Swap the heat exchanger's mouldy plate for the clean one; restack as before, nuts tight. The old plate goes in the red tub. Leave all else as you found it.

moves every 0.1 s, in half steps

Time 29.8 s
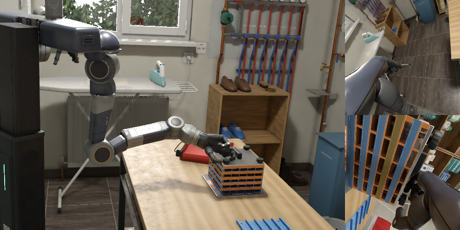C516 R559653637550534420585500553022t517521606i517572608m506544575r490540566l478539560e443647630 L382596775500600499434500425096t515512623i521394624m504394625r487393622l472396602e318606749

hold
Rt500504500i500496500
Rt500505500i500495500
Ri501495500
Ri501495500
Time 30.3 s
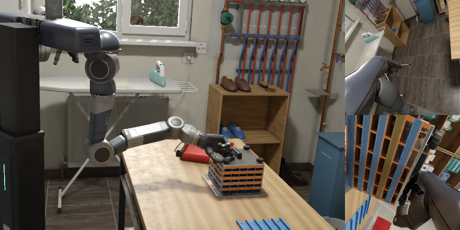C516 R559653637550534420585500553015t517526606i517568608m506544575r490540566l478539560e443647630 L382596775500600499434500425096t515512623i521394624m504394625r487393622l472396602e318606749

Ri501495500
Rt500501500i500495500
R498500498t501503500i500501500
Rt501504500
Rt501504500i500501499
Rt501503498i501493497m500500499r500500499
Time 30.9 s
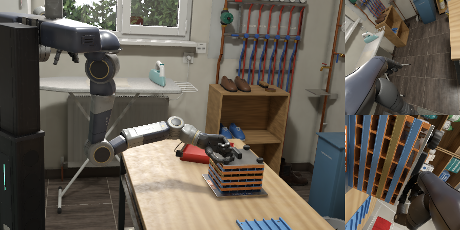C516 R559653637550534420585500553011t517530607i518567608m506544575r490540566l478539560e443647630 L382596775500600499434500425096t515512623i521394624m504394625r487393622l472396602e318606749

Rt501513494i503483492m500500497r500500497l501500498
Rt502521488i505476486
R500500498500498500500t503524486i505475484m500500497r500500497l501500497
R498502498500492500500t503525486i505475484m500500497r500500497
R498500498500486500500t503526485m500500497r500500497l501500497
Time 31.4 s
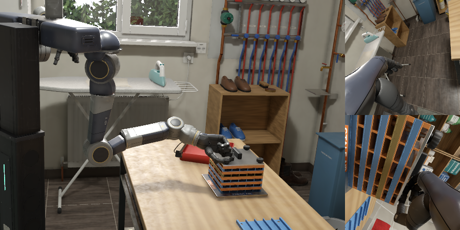C516 R559653637553534422583500556009t517530607i518565608m506544570r490540562l479539556e442647630 L382596775500600499434500425096t515512623i521394624m504394625r487393622l472396602e318606749

R498502498500482500500t503525485m500500497r500500497
R498500498502482500500i506474483m500500497r500500497l500500498
R500500498502484500500i506474482m501500497l500500498
R500500498500488498500m501500497r500501497l500500498
R500500498500492498500
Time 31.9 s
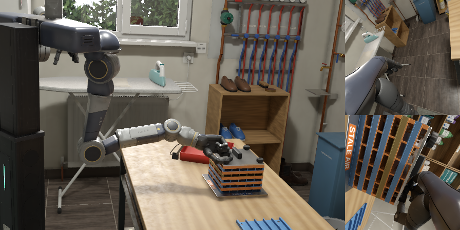C516 R559653637563534430575500567009t518531606i517565609m507544565r491540558l479539553e436647631 L382596775500600499434500425096t515512623i521394624m504394625r487393622l472396602e318606749

R500500498500494500500m500500497l500501498
R500500498500494500500
R500500498502494498500m500501498r499501499
R500500498502494498500
Rt502523487r499502499l500501500
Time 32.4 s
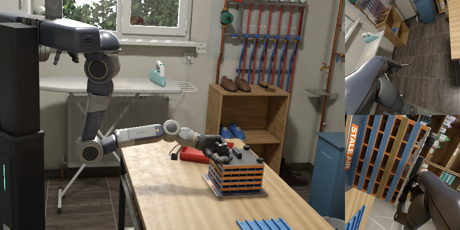C516 R559653637566534433572500570009t518531606i517566609m507545563r490541556l479540551e434647632 L382596775500600499434500425096t515512623i521394624m504394625r487393622l472396602e318606749

R502500500500494500500
R502500500500494500500
R500500498500494498500
R500500498500494498500
R500500498500494500500
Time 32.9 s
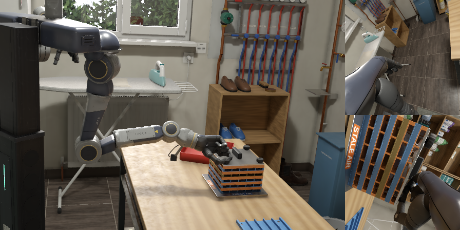C516 R559653637568534435569500573009t518531605i517565609m507545563r490542556l478541551e433647632 L382596775500600499434500425096t515512623i521394624m504394625r487393622l472396602e318606749

R500500500500494500500
R500500500500494500500
R502500498500494500500
R502500500500494500500
R500500500500494500500
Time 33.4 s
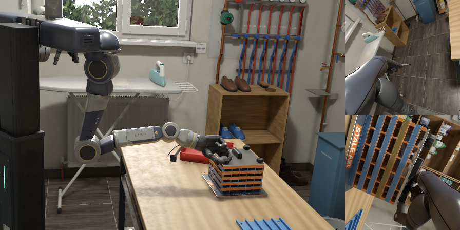C516 R559653637571534438566501575009t518531605i517565609m507545563r490542556l478541551e433647632 L382596775500600499434500425096t515512623i521394624m504394625r487393622l472396602e318606749

R500500500502492500500i506474480
hold
R500500500500494500500
R500500500500492500500
hold
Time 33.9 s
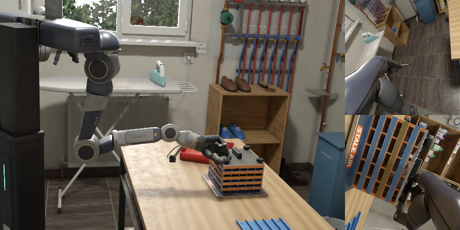C516 R559653637574535442562500578009t518531605i518565609m507545563r490542556l478541551e432646633 L382596775500600499434500425096t515512623i521394624m504394625r487393622l472396602e318606749

R500500500500494500500
R500500500500492500500
hold
R500500500500494500500t501523489i506473479
R500500500500492500500
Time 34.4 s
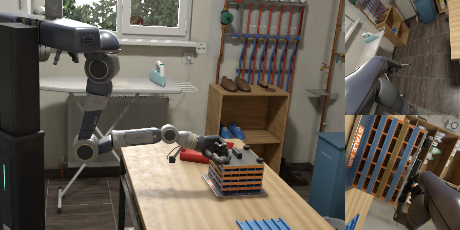C516 R559653637576534445559500581009t519531605i518565609m507545563r490542556l478541551e431646633 L382596775500600499434500425096t515512623i521394624m504394625r487393622l472396602e318606749

R502500500500492500500
R500500500500492500500
R500502500500490500500
R500502500500488500500
R500500500500490500500
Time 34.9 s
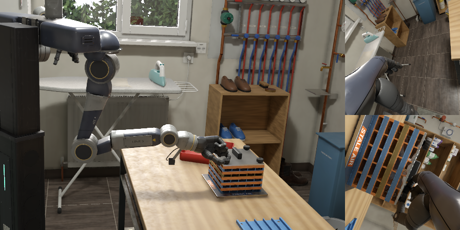C516 R559653637580534450553500585009t518531605i517566609m507545563r490542556l478541551e430646633 L382596775500600499434500425096t515512623i521394624m504394625r487393622l472396602e318606749

hold
hold
Rt500522490
R500500500500496502500
R500502500502490504500
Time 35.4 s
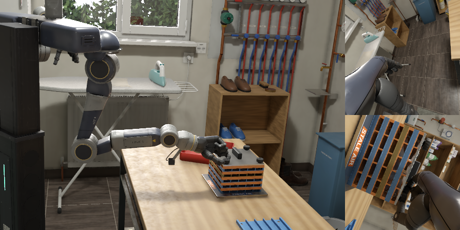C516 R559653637580535452552500586009t518531605i517565609m507545563r490542556l478541551e430646632 L382596775500600499434500425096t515512623i521394624m504394625r487393622l472396602e318606749

R500502498506482510500
R502500498509474520500
R502500498513468530500
R502500498515462538500
R502500498513460542500
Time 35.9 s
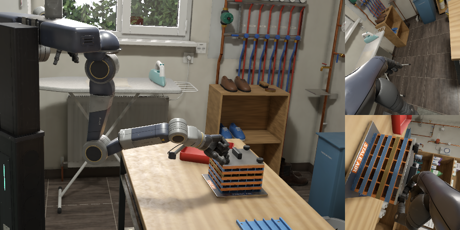C516 R560654638578558478527500596009t517530606i517565609m507545563r490542556l478541551e441647633 L382596775500600499434500425096t515512623i521394624m504394625r487393622l472396602e318606749

R502500498511462540500
R502500496507468538500
R500500496503482524500t502525487
hold
R498500498500498502500
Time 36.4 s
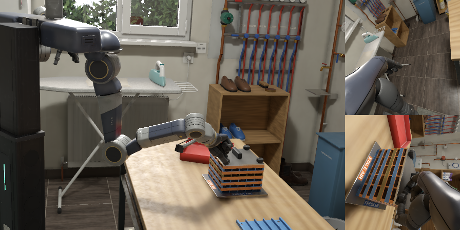C516 R560654639567574494509500600010t516530607i518564608m507545563r490542556l478541551e460646631 L382596775500600499434500425096t515512623i521394624m504394625r487393622l472396602e318606749

hold
hold
Rt502519491i504479486
Rt501507497i502492496
Rt500499500i500501500
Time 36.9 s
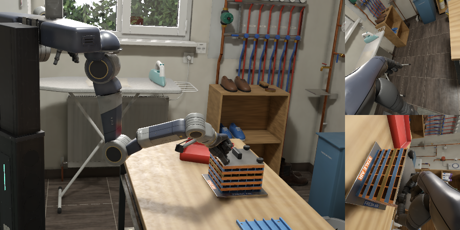C516 R559654639567574495508500600010t516529607i519564608m507545563r490542556l478541551e460646631 L382596775500600499434500425096t515512623i521394624m504394625r487393622l472396602e318606749

Rt499498500i499502500
Rt499496501i499503500
Rt499495502i499504500
Rt500492501i499508499m500499505r500500503l500499502
Rt501495499i499506499m500499506r500499504l501498505
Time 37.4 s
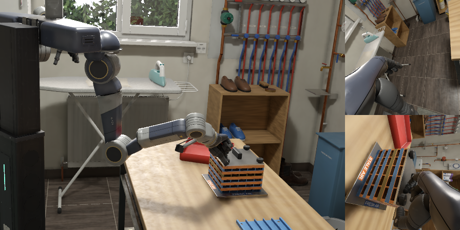C516 R560655639566575495508500600021t515522608i517571608m507544565r490542558l478541552e460646631 L382596775500600499434500425096t515512623i521394624m504394625r487393622l472396602e318606749

Rt501498498i500503499m500500506r500498507l500499504
Rm499500506r500500504
Rm499500506r500501503l500500502
Rr500500502
Rr500500502
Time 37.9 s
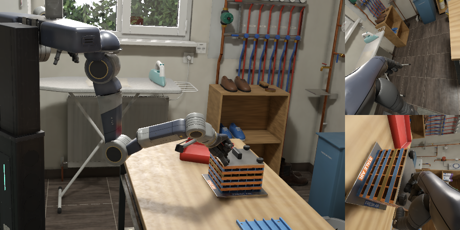C516 R560655639566575495508500600022t516521606i517573607m506544574r490541564l478540557e460646631 L382596775500600499434500425096t515512623i521394624m504394625r487393622l472396602e318606749

Rl501500502
Rr500500501
R498498498r500499501e498500492
R498486498l500500501
R498472502500504500500r500499501
R496458518500516502500
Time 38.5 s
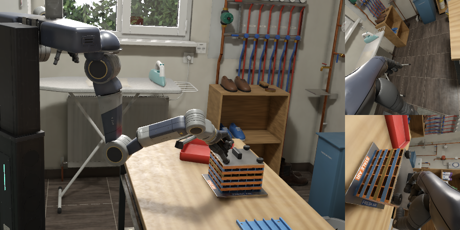C516 R559651639566575492511500599022t516521606i517573607m506544574r490540566l478539559e461646630 L382596775500600499434500425096t515512623i521394624m504394625r487393622l472396602e318606749

R491454538500530504500
R484466562502550506500
R480482580502564506500
R480490586504570506500
R482492588506572504500
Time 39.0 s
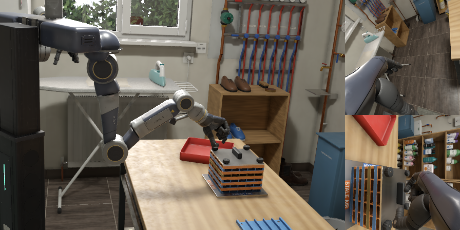C516 R554644657549579463559501580022t516521606i517573607m506544574r490540566l478540559e457647634 L382596775500600499434500425096t515512623i521394624m504394625r487393622l472396602e318606749

R484494582506568504500
R488496562504556502500
R493496540504540500500
R496498518502520500500
R498498504
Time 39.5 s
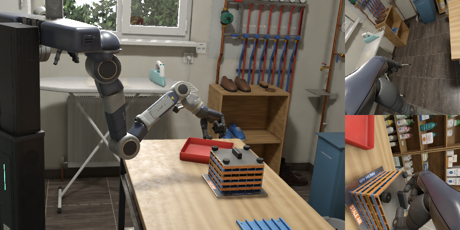C516 R551644670531581450585500553022t516521606i517573607m506544574r490540566l478540559e464644640 L382596775500600499433500425096t515512623i521394624m504394625r487393622l472396602e318606749

hold
hold
R500504498494500496500
R500510498484500490500
R498518500476500485500
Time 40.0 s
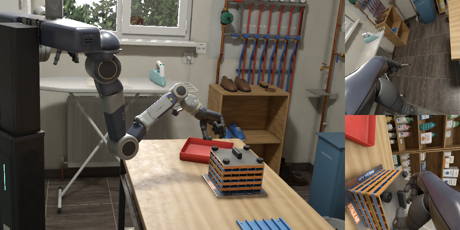C516 R551645670535575444585500553022t516521606i517573607m506544574r490540566l478540559e463645640 L382596775500600499434500425096t515512623i521394624m504394625r487393622l472396602e318606749

R496522500470500481500
R496522500467500479500
R498524498465500479500
R500526500467500479500
R500526500468500481500
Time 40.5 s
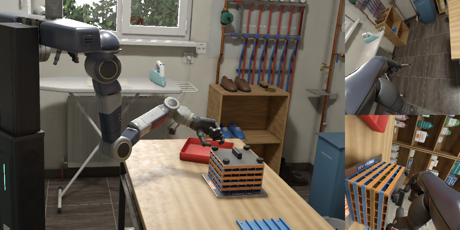C516 R551651669547547425585500553022t516521606i517573607m506544574r490540566l478540559e457646638 L382596775500600499434500425096t515512623i521394624m504394625r487393622l472396602e318606749

R498524498474500485500
R498520498482500490500
R500512498490500494500
hold
hold
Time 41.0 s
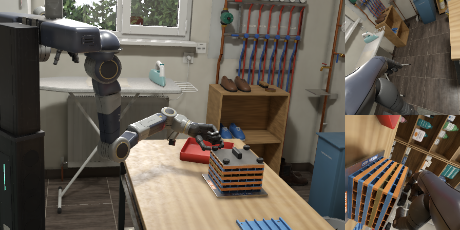C516 R551654669550534420585500553022t516521606i517573607m506544574r490540566l478540559e455647637 L382596775500600499434500425096t515512623i521394624m504394625r487393622l472396602e318606749

Rt501504500i500496500
Rt501505500i500495500
hold
Ri500495500
Ri500495500
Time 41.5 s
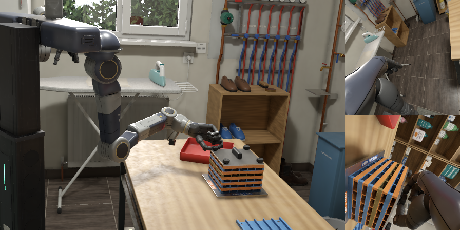C516 R551654669550534420585500553014t517526606i517567607m506544574r490540566l478540559e455647637 L382596775500600499434500425096t515512623i521394624m504394625r487393622l472396602e318606749

Rt500501500
Rt500502500i500500501
Rt500504500i500501500
Rt500504500
Rt501508496i502490495m500500499r500500499l501500499
Rt502518491i504480489m500500497r500500497l501500498
Rt503525486i505474484
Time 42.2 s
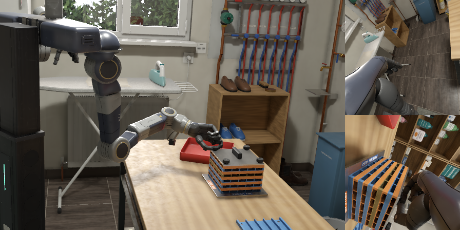C516 R551654669550534420585500553010t517529606i518565607m506544572r490540564l479540558e455647637 L382596775500600499434500425096t515512623i521394624m504394625r487393622l472396602e318606749

R498500498500498500500i505476485m500500497r500500497l501500497
R498500498500492500500t503526485i505475484m500500497r500500497
R498500496500486500500i505475484m500500497l500500498
R498500496500482500500m500500497r500500497l500500498
R500500496500482500500
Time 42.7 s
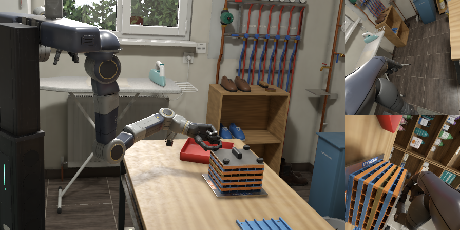C516 R551653669558534426579501562009t518531606i518565609m506544568r490540560l479540555e452647634 L382596775500600499434500425096t515512623i521394624m504394625r487393622l472396602e318606749

R500500498500484500500i506474482m500500497r500501497l500501498
R500500498502488498500
R500500498502492498500m501500497r500501498l500501498
R502500498500494500500
R502500498500494500500t503524486m500501498r500501498l500501498
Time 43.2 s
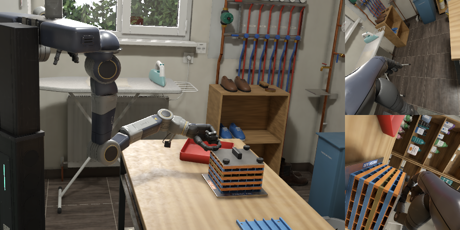C516 R551653669564534431573501568009t518531606i517565609m507544564r490541557l478541552e447647632 L382596775500600499434500425096t515512623i521394624m504394625r487393622l472396602e318606749

R502500498500494498500
R502500498500494498500
Ri506474481r499502499
R502500498502494500500
hold
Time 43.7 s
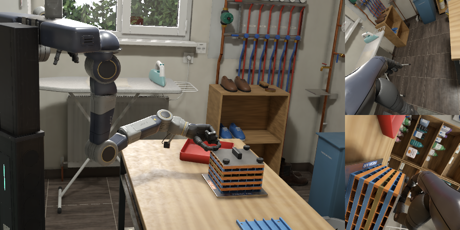C516 R551653669567534434570500571009t518531606i517565609m506545563r490543556l478542551e445647631 L382596775500600499433500425096t515512623i521394624m504394625r487393622l472396602e318606749

R502500498500494500500
R502500498500494498500
R502500498500494498500
R502500498500494500500
R502500498502494500500
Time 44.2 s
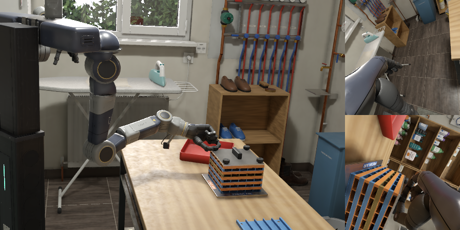C516 R551653669569534436568501574009t518531605i518565609m506545563r489543556l478542551e444647630 L382596775500600499434500425096t515512623i521394624m504394625r487393622l472396602e318606749

R502500498502494500500
R502500498500492500500t502523487
hold
R502500500500494498500
R502500500500492498500
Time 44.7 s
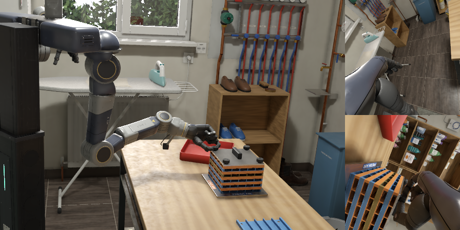C516 R552653669572534440564500577009t519530605i518565609m506545563r489543556l478542551e442647630 L382596775500600499434500425096t515512623i521394624m504394625r487393622l472396602e318606749

R500500498500492500500
R500500498500494500500
R500500500500494500500t501523489i506474480
R500500500500494500500
R500500498502492500500
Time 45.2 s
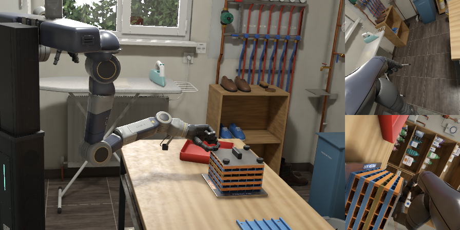C516 R552653669574534443561500579009t519531605i517565609m506545563r489543556l478542551e440647629 L382596775500600499434500425096t515512623i521394624m504394625r487393622l472396602e318606749

R502500498502492500500
R500500500500494500500
R500500500500494500500
R500500500500492500500
R500500500500492500500
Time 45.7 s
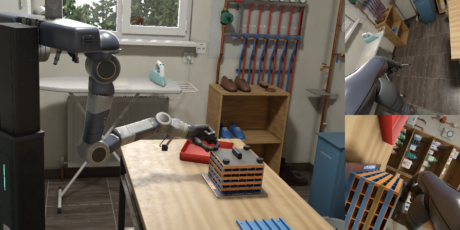C516 R552653669577534446557500582009t519530605i517565609m506545563r489543556l478542551e438647628 L382596775500600499434500425096t515512623i521394624m504394625r487393622l472396602e318606749

R500500500500488500500
R500500498500486500500
R500500498500490500500
Rt501523491i507473479
R502500500
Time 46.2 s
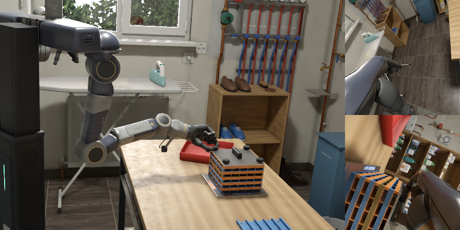C516 R552653670580534450553500585009t519530605i517565609m506545563r489543556l478542551e436647628 L382596775500600499434500425096t515512623i521394624m504394625r487393622l472396602e318606749

hold
R500500500500496500500
R500500498502488504500
R500500498506482510500
R500500496510478516500
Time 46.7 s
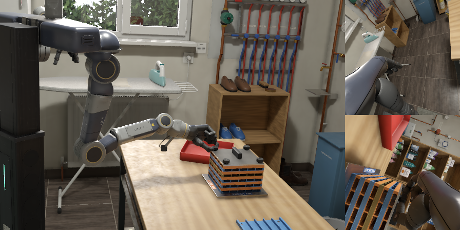C516 R552654670582539458546500589010t518530605i517565609m506545563r489543556l478542551e435647628 L382596775500600499434500425096t515512623i521394624m504394625r487393622l472396602e318606749

R500500496511476522500
R502500496511472528500
R502502496511466534500
R502502496511464538500t501523490i507474478
R502502496511464540500
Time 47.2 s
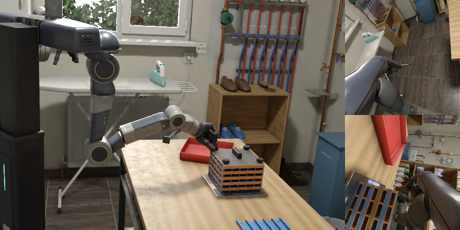C516 R552654671574565484521500598009t517530606i517564609m506545563r489543556l478542551e442647632 L382596775500600499434500425096t515512623i521394624m504394625r487393622l472396602e318606749

R500500498507468536500
R500500498503480520500t502524488
hold
hold
R496500498500500502500
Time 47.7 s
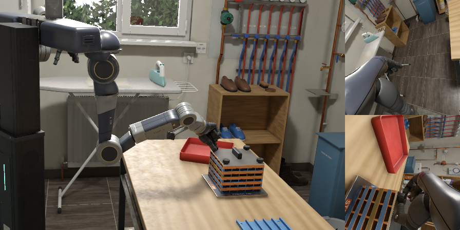C516 R552654671567574494509500600010t517530606i517564608m506545563r489543556l478542551e451647634 L382596775500600499434500425096t515512623i521394624m504394625r487393622l472396602e318606749

hold
hold
Rt501516493i504481487
Rt500504499i501495498
Rt500499500i500501500
R498500498t500497500i499502500
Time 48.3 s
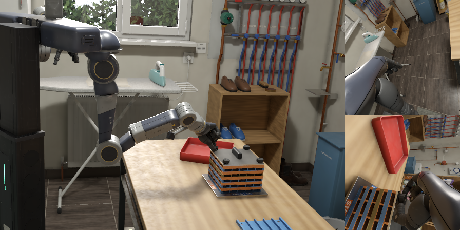C516 R552654671566575494509500600011t517529606i518566609m506545563r489543556l478542551e451647634 L382596775500600499434500425096t515512623i521394624m504394625r487393622l472396602e318606749

Rt499496500i499503499
Rt499494500i499506499m500500501r500499501l500500501
Rt499493501i499507499m500499505r500498504l500499504
Rt500496500m500498507r500499503l500499503
Ri500502500m500498508r500499506l501498505
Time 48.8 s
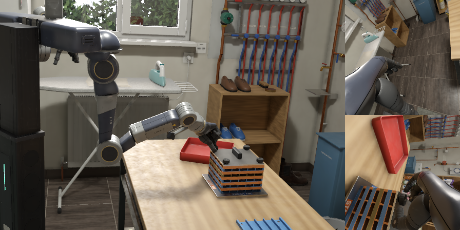C516 R552655671566575494509500600022t517521607i516573608m506543569r490542559l478541554e452647634 L382596775500600499434500425096t515512623i521394624m504394625r487393622l472396602e318606749

Rm500500506l500500503
Ri500499500r500500503l500501503
Rm500501502r500500502l501500502
Rr500500502l501500501
Rm500500501
Rr500500502l500499501
R498496498
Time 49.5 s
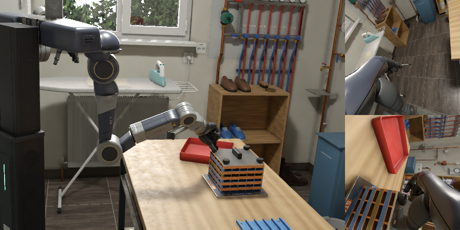C516 R552655671566575494509500600022t517521606i517572608m506544574r490541565l478540558e452647634 L382596775500600499434500425096t515512623i521394624m504394625r487393622l472396602e318606749

R498486498r500499501
R504472494r500499501l501500501
R516460488500504500500l501500501
R535456477500510502500
R561466460502518506500
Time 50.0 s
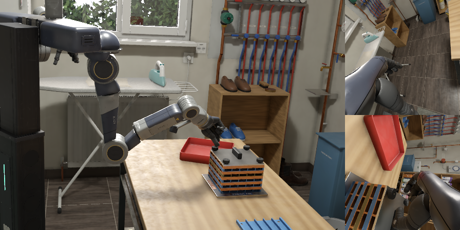C516 R556647669566575492512500599022t517521606i517572608m506544574r490540566l479539560e458646636 L382596775500600499434500425096t515512623i521394624m504394625r487393622l472396602e318606749

R585480444502526506500
R600490432502530506500e580474498
R604494431502530506500
R600496432502530506500
R588496440502526506500
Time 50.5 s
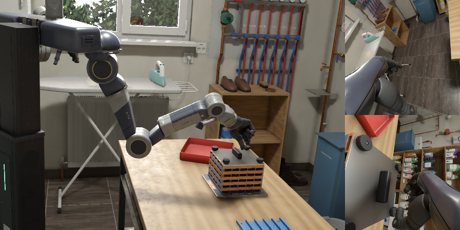C516 R582644652556580477537500593022t517521606i517572608m506544574r490540566l479539560e480639636 L382596775500600499434500425096t515512623i521394624m504394625r487393622l472396602e318606749

R563496456502520502500
R537498475502512500500
R514498488
R502498496500502500500
hold
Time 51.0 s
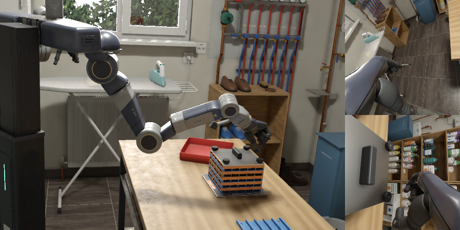C516 R591644645552581473547500588022t517521606i517572608m506544574r490540566l479539560e487634636 L382596775500600499434500425096t515512623i521394624m504394625r487393622l472396602e318606749

hold
hold
R498506498496500492500
R498514498492500486500
R498526500489500480500
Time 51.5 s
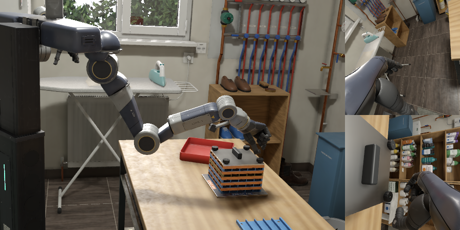C516 R591645645556578470547500588022t517521606i517572608m506544574r490540566l479539560e484636636 L382596775500600499434500425096t515512623i521394624m504394625r487393622l472396602e318606749

R498532502485500472500
R496534502483500470500
R496532500485500470500
R498526498489500476500
R498518500490500484500
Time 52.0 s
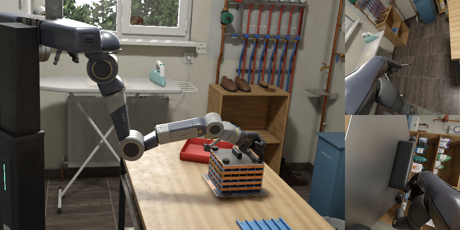C516 R592653645573557461547500588022t517521606i517572608m506544574r490540566l479539560e471643635 L382596775500600499434500425096t515512623i521394624m504394625r487393622l472396602e318606749

R498508500
hold
hold
Rt500504500i500496500
R498500498500500498500t501505500i501495500
Ri501495500
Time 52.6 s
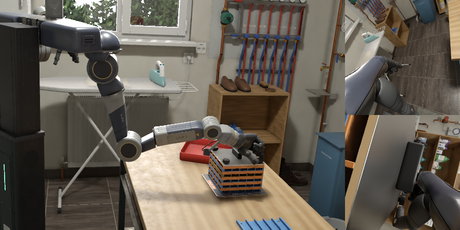C516 R592654645575553460547500588017t517524606i517569608m506544574r490540566l479539560e469643635 L382596775500600499434500425096t515512623i521394624m504394625r487393622l472396602e318606749

Rt500503500i501495500
Ri501495500
Rt500501500i500497500
Rt500502500i499500499
Rt500503500
Rt500502500i500499499
